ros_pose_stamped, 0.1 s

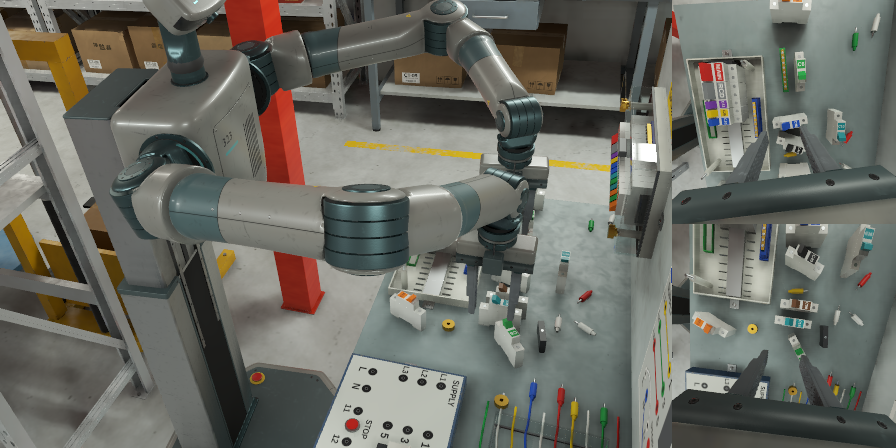R 618 -116 111, -1 1 -100, 99 -10 -1, 58. L 637 122 116, -1 0 -100, 100 2 -1, 58. Base. Camera 624 -988 977, -25 76 -61, 97 24 -9
right_pose: {position: {x: 0.6179, y: -0.1162, z: 0.1108}, orientation: {x: -0.743, y: -0.669, z: 0.000, w: 0.005}}
right_gripper: {position: 0.0580}
left_pose: {position: {x: 0.6370, y: 0.1216, z: 0.1162}, orientation: {x: -0.701, y: -0.713, z: 0.006, w: 0.005}}
left_gripper: {position: 0.0580}
base: {forward: 0.0000, left: 0.0000, turn_left: 0.000}

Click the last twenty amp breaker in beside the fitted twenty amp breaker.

right_pose: {position: {x: 0.6181, y: -0.1162, z: 0.1107}, orientation: {x: -0.743, y: -0.669, z: 0.000, w: 0.005}}
left_pose: {position: {x: 0.6501, y: 0.1195, z: 0.0993}, orientation: {x: -0.696, y: -0.718, z: 0.003, w: 0.001}}
base: {forward: -0.0001, left: 0.0000, turn_left: 0.000}
